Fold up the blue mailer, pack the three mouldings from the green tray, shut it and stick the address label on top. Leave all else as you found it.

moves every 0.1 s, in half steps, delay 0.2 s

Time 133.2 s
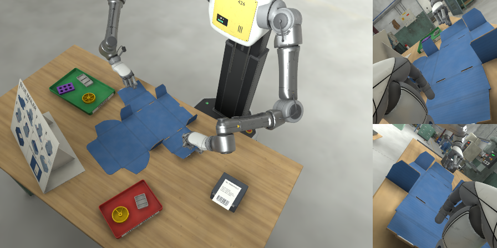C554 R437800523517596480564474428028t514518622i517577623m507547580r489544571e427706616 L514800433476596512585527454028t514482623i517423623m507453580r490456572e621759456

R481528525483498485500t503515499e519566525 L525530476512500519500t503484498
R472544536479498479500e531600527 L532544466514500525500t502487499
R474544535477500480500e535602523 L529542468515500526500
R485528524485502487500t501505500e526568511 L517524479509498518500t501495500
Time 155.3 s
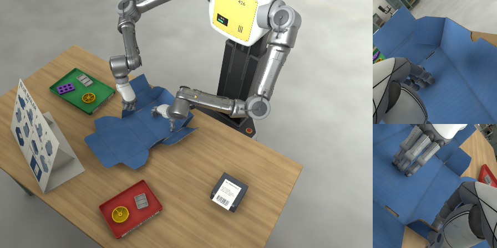C554 R436797485467594495560517422000t519544622i519559624m507547570r489545562e434732593 L483810473494600495565501424104t509510631i525385633m507383632r489381628e587759459

R529500518477500530500t501516493m500501499 Lt499500500i499502501
R533504520481500525500t501515493 Lt499500500
R538508524487502515500t501515493 Lt499500500
R537516525493502510500t501515493 Lt499501499i500501500m499501501
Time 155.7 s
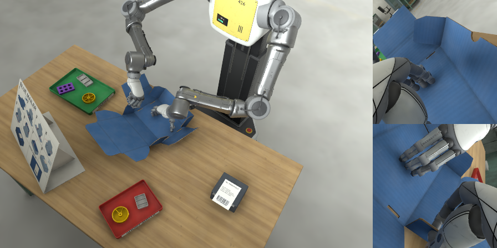C554 R441796488447583480556517419000t519544622i519558624m507548568r489547560e439742604 L483810474494600496565501424104t509510631i525386633m507383632r489381628e587759459

R532520526494500509500t501515493 Lt499503499i500500499m499500501
R531526527496500508500t501515493 Lt499503499
R529532525496502505500t501515493 Lt499500500i500501501m499501501
R526536521498502504500t501515493 Lt499494501i500504502m499502501
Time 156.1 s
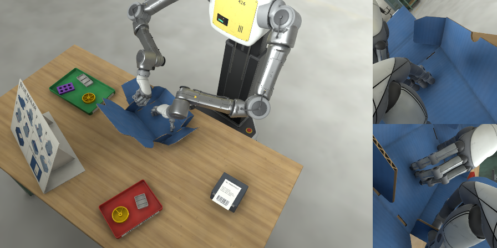C554 R447798493441577475555516418000t519544622i519558624m507549568r489547560e445750610 L483810474493600496564501424104t509511630i525386633m507384632r489381628e587759459

R522540519498502504500t501515493 Lt499485503i499509503m499505502
R512532513500500503500t501515493 Lt499485502
R505518506501500502500t501515493 Lt499489502i500508502m499505501
Rt501515493 Lt499494501i500505501m499504501
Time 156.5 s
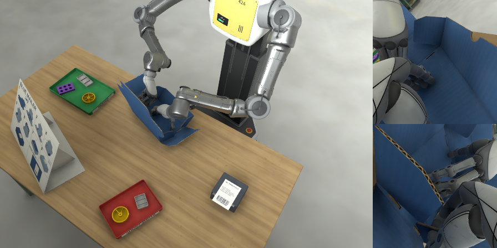C554 R452805497438574473554515417000t519544622i519558624m507549568r489547560e451756614 L483810474493600496564501424104t509510631i525385633m507383632r489381628e587758459

Rt501515493 Lt499498500i500503501m499503501
Rt501515493 Lt499502499i500501500m500501501
Rt501515493 L504512502t499502499
Rt501515493 L502490503500500497500t499502499
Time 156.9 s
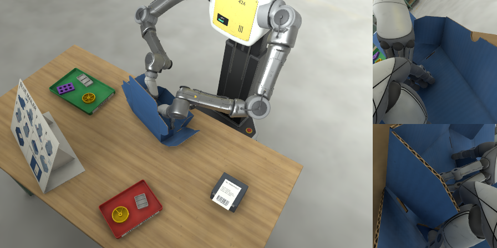C554 R453805497438573473554515417000t519544622i519558624m507549568r489547560e451756614 L483810473494600495565501424104t509510631i525385633m507383632r489381628e587758459

Rt501515493 L501454504500498497500t499498500i500503501m500502501
Rt501515494 L502416503499494498500t499493502i500505502m500503501
Rt501515494 L507414500500478497500t499495501i500502501m500501500r499499500
Rt501515494 L514434495501458494500t499503500i500496499m500497499r499498499e517506502
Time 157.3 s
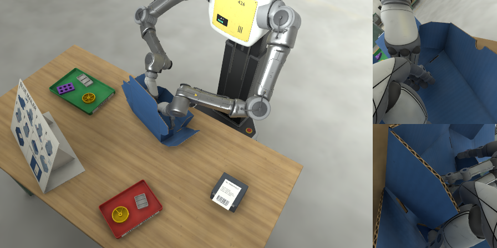C554 R453805497438574473554515417000t519544621i519558623m507549568r489547560e451756615 L483801474495600496566500425104t509509631i525388634m507385633r489381628e587756456

Rt501516493 L517454492501446492500t498510497i500491496m500493498r500497498
Rt501516493 L517466492502444493500t499511497i500491496m500494498
Rt501516493 L517474492502444493500t499507497m500496498
Rt501516493 L516478491501442492500
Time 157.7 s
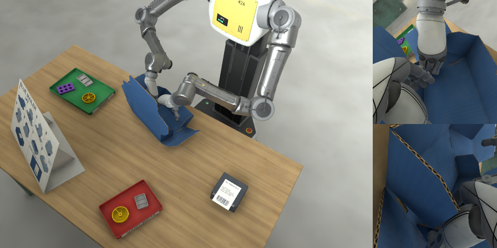C554 R453805497438574473554515417000t519544622i519558623m507549568r489547560e451756615 L487789472501600496589497454104t508516629i525382631m507380631r489379626e592759458

Rt501516493 L516480491501442492500
Rt501516493 L517480492502444493500
Rt501516493 L517480492502444493500
Rt501516493 L516480491500444493500
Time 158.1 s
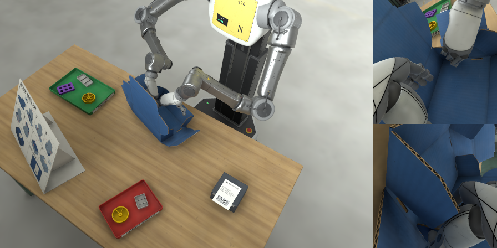C554 R453805497438574473554515417000t519544622i519558623m507549568r489547560e451756615 L490784470507600501600493496104t508518628i525379630m507379630r489378626e593764463

Rt501516493 L514484489501442492500
Rt501516493 L513486490501442492500
Rt501516493 L512490489501444492500
Rt501516493 L509496486501444492500
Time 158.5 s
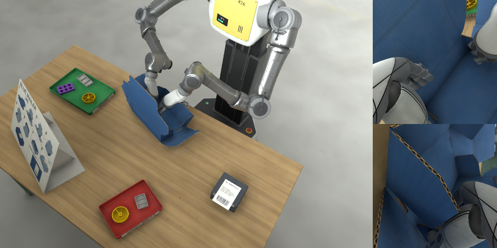C554 R453805497438574473554515417000t519544622i519558623m507549568r489547560e451756614 L493780468511599507591487539104t508518628i525379630m507379630r489378626e589767469

Rt501516493 L503508480501444494500
Rt500516493 L495522474501444494500e476496505
Rt500516493 L494520479500462497500e486490491
Rt500516493 L498508491499484498500
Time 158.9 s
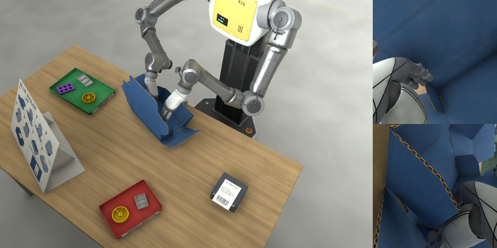C554 R453805497438574473554515417000t519544622i519558623m507549568r489547560e451756614 L494782464511598513566483573104t508518628i525379630m507379630r489378626e584769473

Rt500516493
Rt500516493 L501500502
Rt500516493 L501500502500502500500
Rt500516493
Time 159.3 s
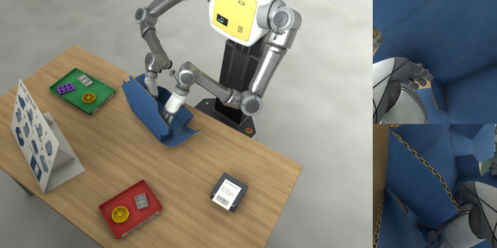C554 R453805497438574473554515417000t519544622i519558623m507549568r489547560e451756615 L493783463511598514560483578104t508518628i525379630m507379630r489378626e583768473

Rt500516493 L502504499
Rt500516493 L499522498
Rt500516493 L498534497
Rt500516493 L500532500500502500500
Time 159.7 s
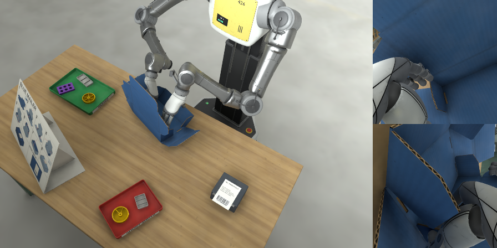C554 R453805497438574473554515417000t519544622i519558623m507549568r489547560e451756615 L493785463511598514561482578104t508518628i525379630m507379630r489378626e583768473

Rt500516493 L504526502
Rt500516493 L505522504
Rt500516493 L508522504
Rt500516493 L507520502m500500502
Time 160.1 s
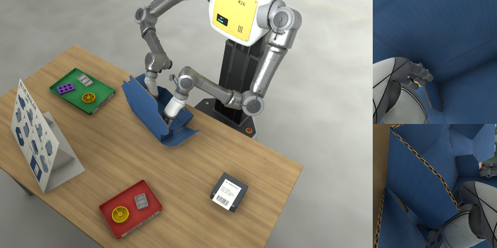C554 R453805497438574473554515417000t519544622i519558623m507549568r489547560e451756614 L493790463510599512561484577104t508518628i525379630m507379629r489378626e585770474

Rt500516493 L504518499
Rt500516493
Rt500516493 Lm500500503
Rt500510496i502489494
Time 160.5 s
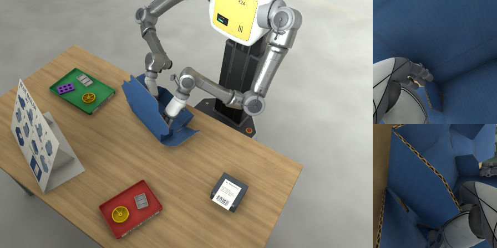C554 R453805497438574473554515417000t519544622i519558623m507549568r489547560e451756614 L493791463508599510562487578104t508518628i525379630m507379629r489378626e586770475

Rt500502499i501497499 Lm499499503
Rt500499500i500501500 Lm499499503
hold
Rt500499500i500501500 Lm500499503
Ri500501500
Rt500498500i500502500 Lm500498503
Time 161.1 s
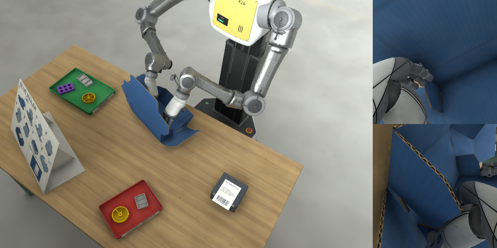C554 R452806498438574474554516417000t518542622i519560624m507549568r489547560e451756614 L493791463508599510562487578104t508518628i525379630m506379630r489378626e587770475

Rt499497500i499503500
Ri499503500
Rm500499502r500499502
Rt500498500i500502500m500499506r500497506 Lm500498501
Rt500497500i500503500r500497507
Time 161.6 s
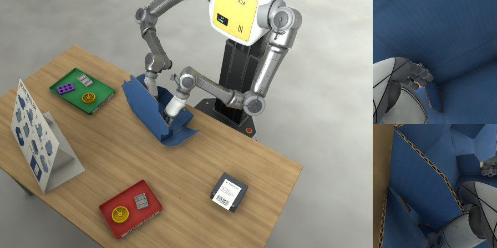C554 R452806498438574474553516417001t518539622i519563624m507549568r489547560e451756614 L493790463508599509562488578104t508518628i525379630m506379631r489378626e587770475

R500500500r500498507
Rm499497507r500499505
Rt500497500i500502500m499498508 Lm500499501
Rt499497500i499503500m499499509r500500502
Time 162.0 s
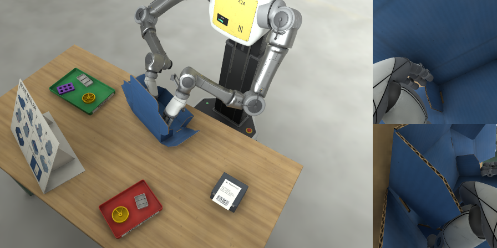C554 R452806498438574474553516417004t517536622i519566624m507548572r489544568e451756614 L493791463508599509562488578104t508518628i525379630m506378631r489378626e587770475

hold
Rm500502508r500500501
Rt500497500i500502500m500502508 Lm500500502
Ri500502500m500503509
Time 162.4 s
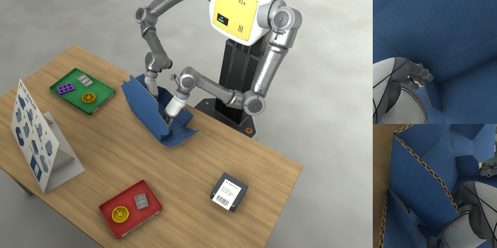C554 R453805498438574474554515417007t517533622i518569624m506545576r489544571e451756614 L493791463508599510562487578104t508518628i525379630m507377630r489378626e587770475

Rm500504506 Lm500500502
R500498500m500501499 L506518501m500500502
Rt500497500i500502499m500500496
Rm500499495
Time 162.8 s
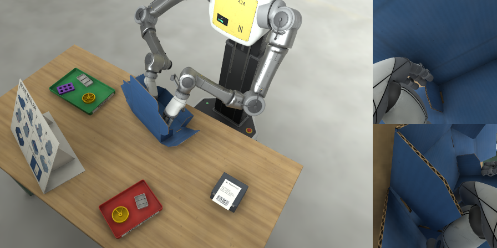C554 R452806498438574474553516417013t516531622i518571624m507548586r489543571e451756614 L493791463508599510562488578104t508518628i525379630m507379630r489378626e587770475

Ri499502500
hold
R504492505502500493500t499497500i499503500m500499499
R510472520512498473500t499495500i499504500
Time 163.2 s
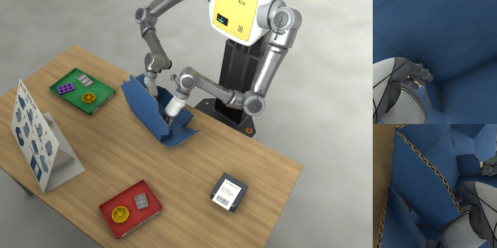C554 R452806498438574474553516417016t516529622i518573623m507548581r489543571e451756615 L493791463508599510562488578104t508518628i525379630m507378630r489378626e587770475

R518456534521496459500t500502500i500498500
R523456537527496457500i501495499m500500499
R528468534530498460500t500500501i500499500m500501500 Lm500501502
R533480527530500467500t500501500i500499500m500501500 Lm500502502
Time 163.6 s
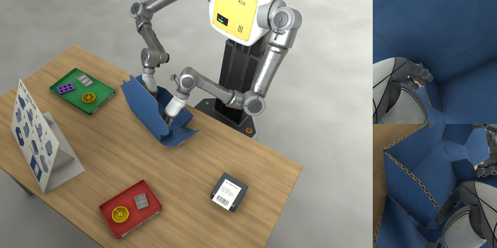C554 R455800503455587481558513419018t516527622i517575624m507547580r489543571e440742615 L493791463508599510562488578104t508518628i525379630m506378630r489378626e587770475

R537488525529500473500t500503499i500497499
R538494524530502477500t500501500i500500501
R533496520528502481500t500503500i500497500
R521498511t500504501i500496501 Lm500503503
